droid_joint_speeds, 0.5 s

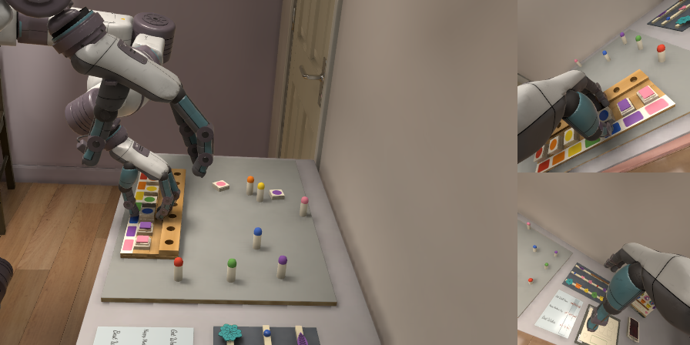R joints 42 94 14 108 90 -77 19, 616 -560 389, 0 0 -100, 100 0 0, 119, tips 21 -14 152, 30 130 154, 6 130 155. L joints 115 19 -100 124 42 -94 107, 574 -120 51, 1 0 -100, -100 1 -1, 38, tips 21 -28 153, 35 -86 154, 10 -87 154. Torso joints 386. Base. Camera 691 -1271 722, 10 89 -44, 99 -7 8

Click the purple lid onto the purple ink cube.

[0.00, 0.01, 0.00, 0.00, 0.00, 0.01, 0.00, 0.00, 0.000, 0.000, 0.000, 0.000, 0.000, 0.000, 0.000, 0.000, 0.000, 0.13, 0.16, 0.08, 0.00, 0.11, 0.25, -0.37, 0.66, 0.000, -0.003, 0.001, -0.001, 0.003, 0.001, 0.000, 0.005, 0.001, 0.000, 0.000, 0.000, 0.000]
